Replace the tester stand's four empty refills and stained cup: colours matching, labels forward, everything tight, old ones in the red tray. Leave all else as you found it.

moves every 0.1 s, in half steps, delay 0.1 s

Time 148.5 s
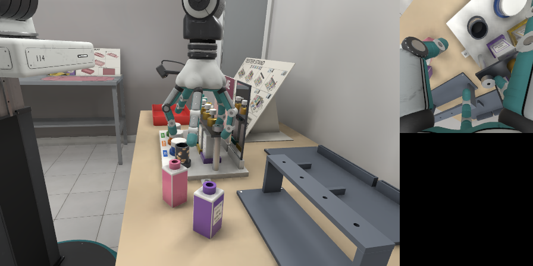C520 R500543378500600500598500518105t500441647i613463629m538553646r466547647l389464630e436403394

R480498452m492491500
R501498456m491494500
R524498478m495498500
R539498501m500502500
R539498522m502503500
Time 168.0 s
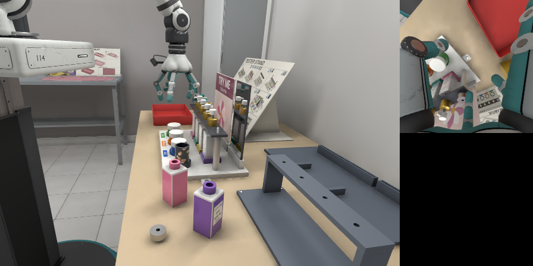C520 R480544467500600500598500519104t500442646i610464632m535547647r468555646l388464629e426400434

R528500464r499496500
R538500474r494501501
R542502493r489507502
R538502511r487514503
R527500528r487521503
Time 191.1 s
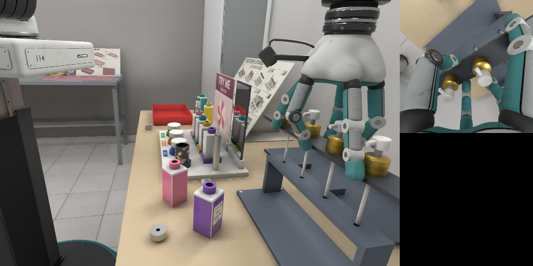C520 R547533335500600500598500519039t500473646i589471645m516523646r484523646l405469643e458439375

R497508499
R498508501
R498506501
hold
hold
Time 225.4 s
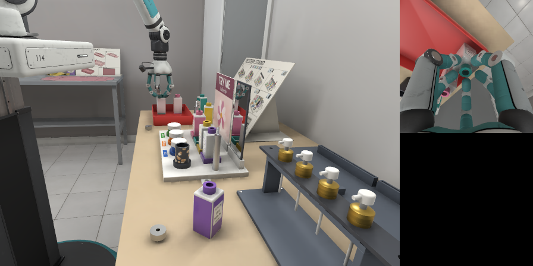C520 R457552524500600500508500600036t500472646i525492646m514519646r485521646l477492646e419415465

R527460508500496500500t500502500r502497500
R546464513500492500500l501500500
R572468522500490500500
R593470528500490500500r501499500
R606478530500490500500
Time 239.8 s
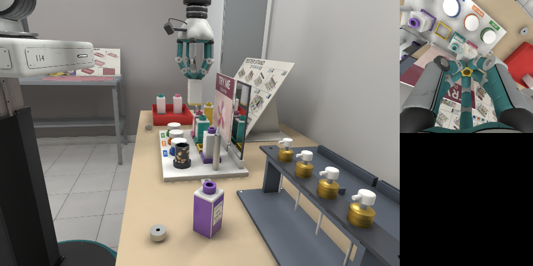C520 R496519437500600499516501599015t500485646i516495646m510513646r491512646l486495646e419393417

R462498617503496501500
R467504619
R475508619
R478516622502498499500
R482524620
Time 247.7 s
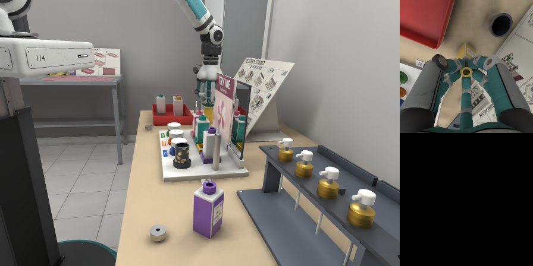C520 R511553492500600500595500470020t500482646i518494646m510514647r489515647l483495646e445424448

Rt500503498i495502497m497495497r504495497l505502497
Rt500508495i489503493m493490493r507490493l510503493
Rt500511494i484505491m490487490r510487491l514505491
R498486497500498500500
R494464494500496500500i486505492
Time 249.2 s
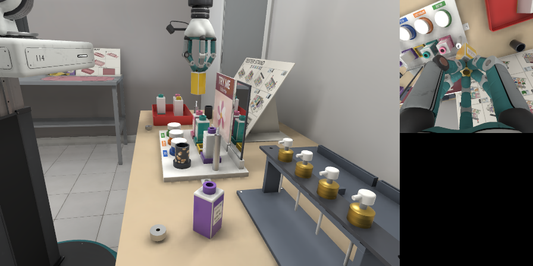C520 R499516460501600500585499553015t500484646i516494646m509512646r490512646l485495646e423396426

R498492405498456501500
R505506397498456501500
R514518389500450500500m491489492r510490492
R520530384500442500500
R521536393497440499500
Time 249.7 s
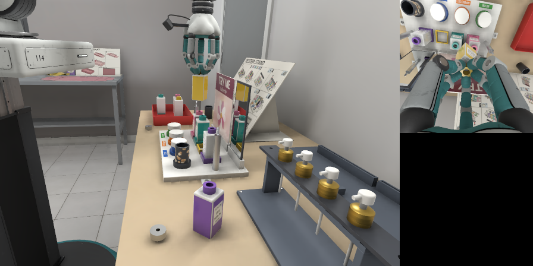C520 R501517433500600501554499584015t500484646i516494646m509512646r490512646l485495646e421393417

R518536412497442499500
R513544438499450498500
R511556457499462498500
R506564474499476498500
R502566487499488498500
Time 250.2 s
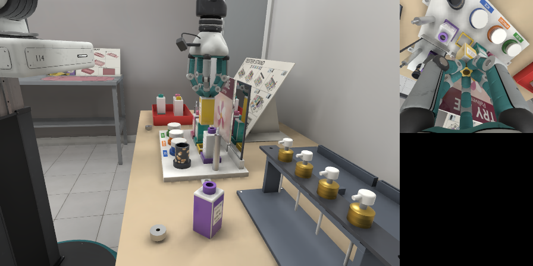C520 R506531414500600500511500599015t500484646i516494646m509512646r490512646l485495646e430398411

R497558495
R496546497500498500500
R497528499
R499510498
hold
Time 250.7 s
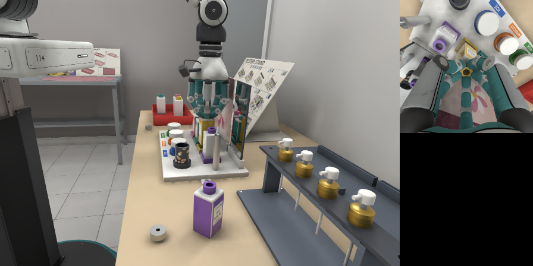C520 R506544414500600500507500600015t500484646i516494646m509512646r490512646l485495646e439404410

hold
hold
R497500499500502500500
R496506497
R498508497500502500500
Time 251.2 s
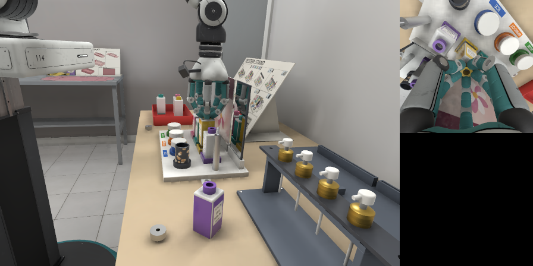C520 R506544414500600500508500600015t500484646i516494646m509512646r490512646l485495646e439404410

R498508497i486506492r511491493l514502492
R499508498
R497510499
R497510499
R497508499
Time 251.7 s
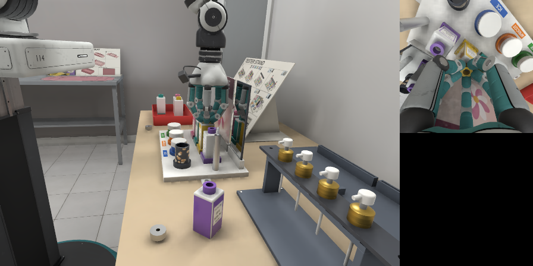C520 R506547413500600500509500600015t500484646i516495646m509512646r491513646l485495646e441406410

R499508498
R499508498
R498506497
hold
hold
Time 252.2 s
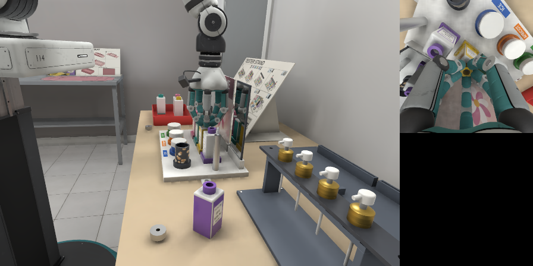C520 R506550413500600500509500600015t500484646i516495646m509512646r491513646l485495646e443407410

R497500499
hold
Rt500505498i493503496m495494496r505495497l507502496
Rt500501500i499500500m500500501r501500500l501500500
Rt500499500i501500500m500501500r500501500l499500500
Rm500501500r500501500
Rt500499499i501500499m501501499r500501499l499500499
Rt500499500r499501500
Rt500495500i505499500m503505500r497505500l495498500
Rt500492500i507498500m505507500r495507500l493497500
Rt500491501i506498501r494508501l494498501
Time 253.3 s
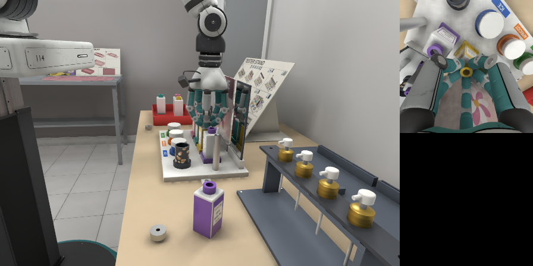C520 R506550413500600500509500600020t500481646i518494646m511515646r489514646l482495646e443407410

Rm504505501r495507501
R496490497t500499501r496506501l497499501
R494472494t500502500m500501501
R484460484500502500500t500502500m499499500r500500501
R471460468500506500500m499499500r502497500
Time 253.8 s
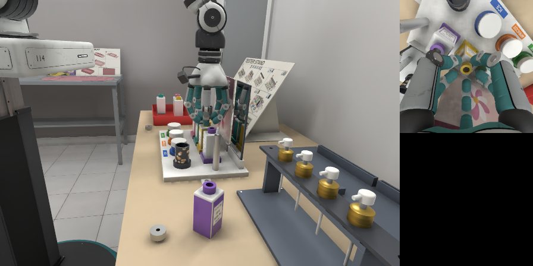C520 R506546413500600500509500600038t500474647i524492647m515521647r483524647l476492647e441406410

R470470455500508500500l501500500
R482484451500506500500
R503496455500506500500
R525506463500506500500
R536516473500506500500
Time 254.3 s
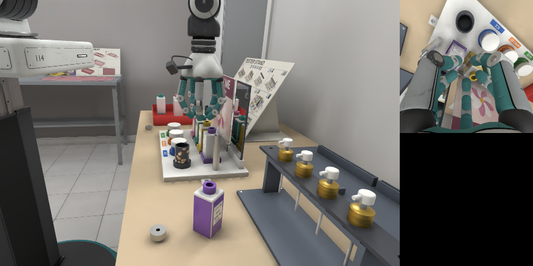C520 R503541401500600500515500599035t500475647i524492647m515520647r485521647l476492647e435401405

R532522484
R521526493500502500500
R508530498
R499524498
R497510499
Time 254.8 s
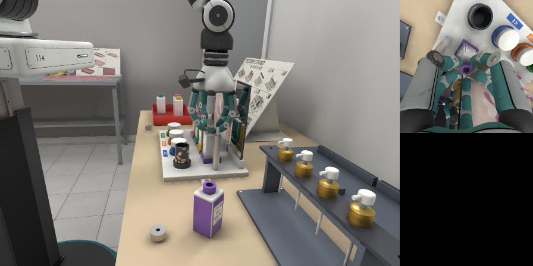C520 R509549399500600500518500598035t500475647i524492647m515520647r485521647l477492647e443408403

hold
hold
Rt500504500i497501500m498497500r502497500l503501500
Rt500505500i495502500m497496500r503496500l505502500
Rt500505500m497496500r503496500
Rt500505500i495502500m497496500r503496500l505502500
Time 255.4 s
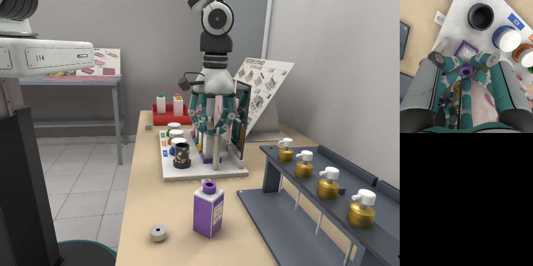C520 R509549399500600500518500598030t500478647i522493647m513519647r486519647l478493647e444408403

Rt500505500i495502500m497496500r503496500l505502500
Rt500505500i495502500m497496500r503496500l505502500
Rt500505500i494502500m497495500r503495500l505502500
Rt500501499i499500499m500499499r503495499l501500499
Rt500504498i494502497m497495497r503496497l506501497
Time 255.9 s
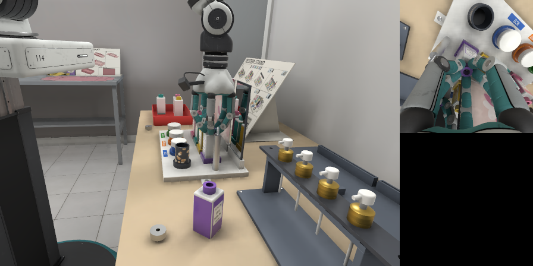C520 R509549399500600500518500598018t500484647i517495648m510514648r490514647l484495648e444408403

Rt500508495i489503493m493491493r506492493l512503493
Rt500512493i483505490m490487490r509488490l517505490
Rm490487491
R497486499t500511494r509488492
R497466499
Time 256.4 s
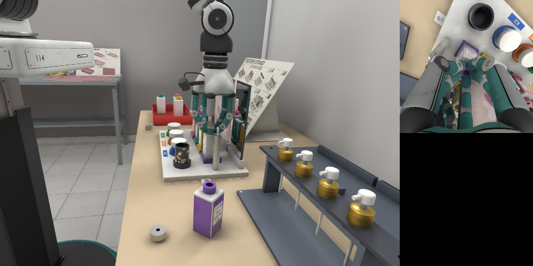C520 R509549399500600500518500598015t500485646i516495647m510513646r490513646l485496646e444408403

R497442502
R494424506
R490418515
R482424526
R474438540
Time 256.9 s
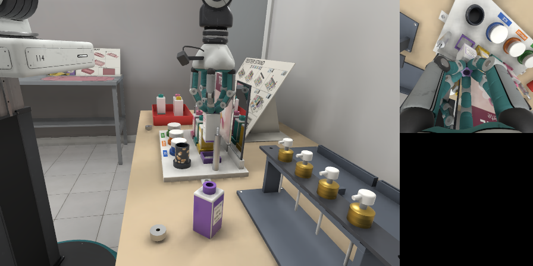C520 R508534401500600500518500598015t500485646i516495647m509513646r490513646l485496646e434401405

R467452555
R458468573
R450482592r509489492l516503491
R444492606500498500500
R444496613
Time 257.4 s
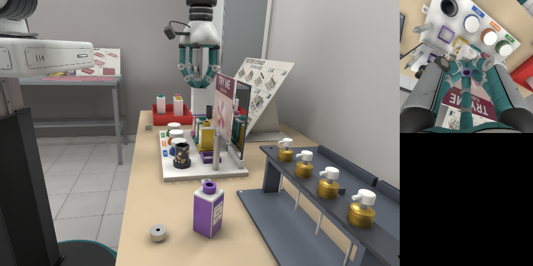C520 R498523418500600500518500598015t500485646i516495647m509513646r490513646l485496646e421393411

R444500618
R444504618503498501500
R447506619
R450506619503498501500
R450510619501498502500
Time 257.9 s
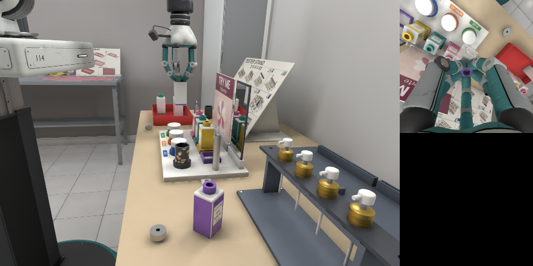C520 R483523451501600499516500599015t500485646i516495647m509513646r490513646l485496646e414391421

R451514618
R452520620503498501500
R454526619m491488492r510490492l516502491
R455536616502498499500
R456544614
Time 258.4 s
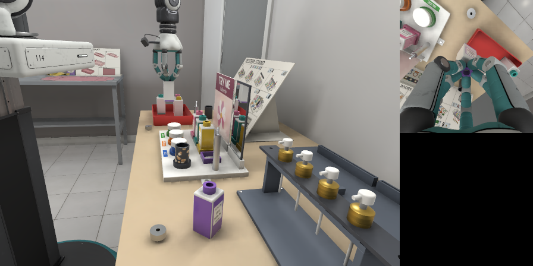C520 R470528483500600499514501599015t500485646i516495647m509513646r490513646l485496646e415395435

R460552602503498501500
R470556583
R480558555
R489554526
R497548506
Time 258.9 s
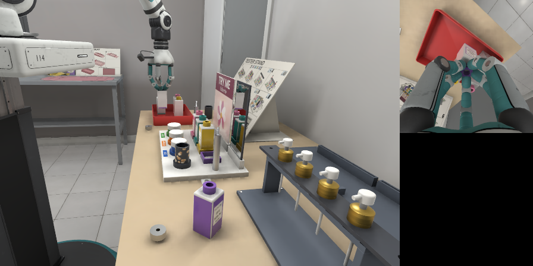C520 R461543508500600499513501599015t500485646i516495647m509513646r491513646l485495646e418405453

R500542500
R499530498
hold
R499500498
hold
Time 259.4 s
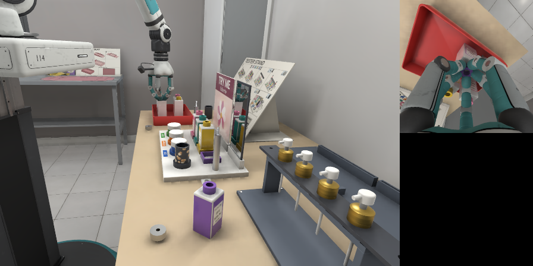C520 R460552509500600500513500599015t500485646i516495646m509513646r491513646l485495646e421410458

hold
Rt500505497i492502496m495494496r505495497l508501496
Rt500500501i499500500m500499500r500499500l501500500
Rt500499500i501500500m500501500r500501500l499500500
Rm500501500r500501500
Rt500499499i501500499m500501499r500501499l499500499
Rt500499499m501501499
Rt500494500i505498500m503504500r497504500l495498500
Rt500491500i508497500m505507500r495507500l492497500
Rt500490500i509497500m504505500l491496500
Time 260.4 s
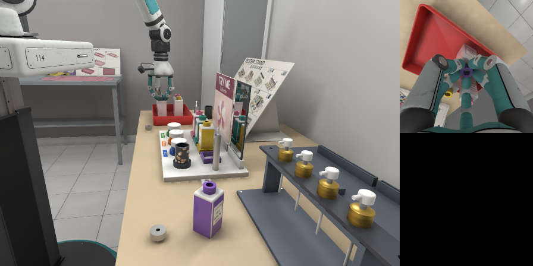C520 R460552509500600500513500599021t500482646i518495646m511516646r489515646l483495646e421410458

Rl492496500
Rt500499501i502499501m501501501r499502501l494497501
Rt500502501i499500501
Rl498499501
Rl499500501
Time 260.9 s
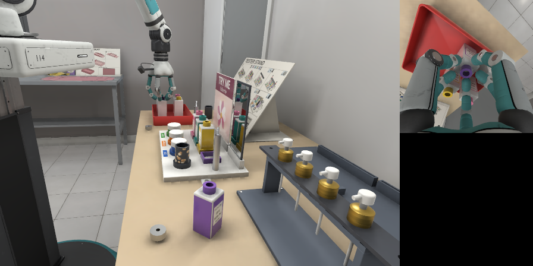C520 R460552509500600500513500599036t500474647i526492647m515521647r485521646l473491646e421410458

R498488497l500500501
R500466491500504500500l501501501
R503446473500520500500r500499500l503501500
R508436445500542500500
R514436419500560500500l503501500
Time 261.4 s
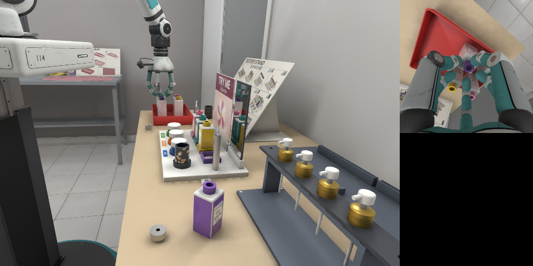C520 R461546507500600500519500598035t500475647i524492647m515521647r485521647l473491647e419406454

R520440400500570500500l502501500
R523448389500576500500
R524454386498578501500
R526460383498578501500
R529466379498578501500
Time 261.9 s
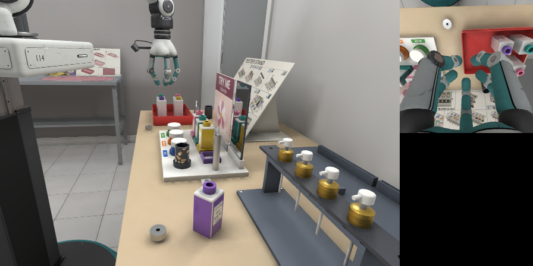C520 R467531480500600501575500566034t500475647i524492647m515521647r485520647l476492647e414394434

R531470375498578501500
R533476374497576499500
R534482371497576499500
R536486370497574499500
R536488370497574499500
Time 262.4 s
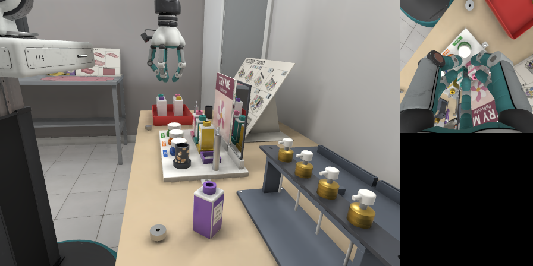C520 R475524451500600501600500506034t500475647i524492647m515521647r485520647l476492647e409389419

R536492370497574499500
R536496370499574498500
R536502370500574500500
R536504370498574501500
R536508370497576499500
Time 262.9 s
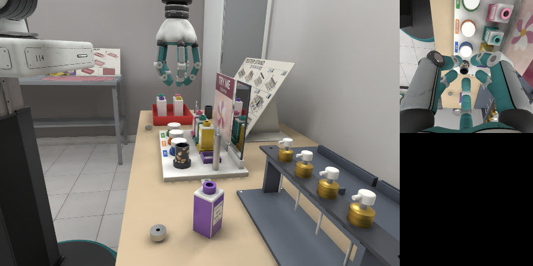C520 R486522412500600501575501434034t500475647i524492647m515521647r485520647l476492647e412389409

R534510371497578499500
R532512372497578499500
R531516375497578499500
R530520381497578499500
R526524385498578501500
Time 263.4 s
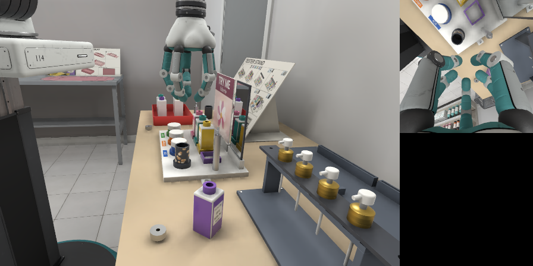C520 R495525378500600501511501401034t500475647i524492647m515521647r485520647l476492647e422394397

R523526389498578501500
R522530392497578499500
R522536394499576498500
R519544403499572498500
R516552418497564499500
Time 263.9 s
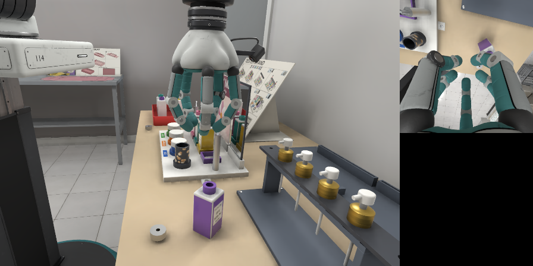C520 R502533349500600501441501419034t500475647i524492647m515521647r485520647l476492647e433404383

R509554442497544499500
R505552472497522499500
R502536492497508499500
R500516500
hold
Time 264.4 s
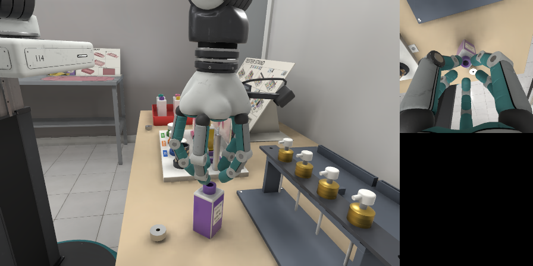C520 R505546335499600500417500445034t500475647i524492647m515521647r485520647l476492647e440415374

hold
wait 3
R499500503
hold
hold
hold
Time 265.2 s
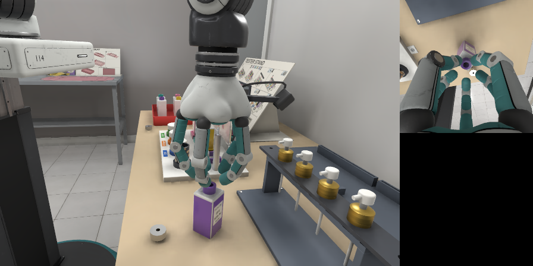C520 R505547336500600500417500445034t500475647i524492647m515521647r485520647l476492647e441415374

R498510501
R498524501
R498528501500498500500
R497522499
R496512500
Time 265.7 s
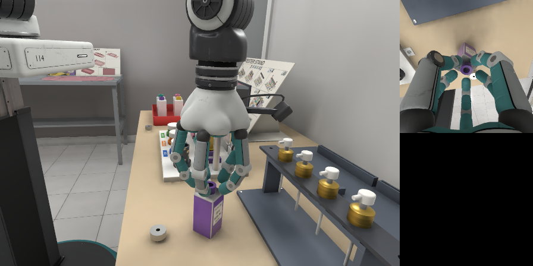C520 R505551336500600500417500444034t500475647i524492647m515521647r485520647l476492647e443417373

hold
R498500501
Rl499500500
Rt500502500i498501500m499498500r501499500l502501500
Rt500506500i495502500m497495500r503496500l505502500
Ri495502500
Rt500506500i494502500m496495500r503496500l505502500
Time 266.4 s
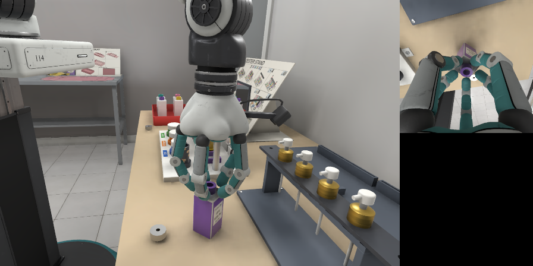C520 R505553336500600500417500444031t500477647i523493647m514519647r486519647l478493647e443418373

Rt500502500i494502500m499499500r503496500l505502500
Rt500501499i494502500m499499499r503496500l505501500
Ri494502500r503496500l505501500
Ri499500499r504496499l501500499
Rt500505498i493502496m496493497r504495497l507502496
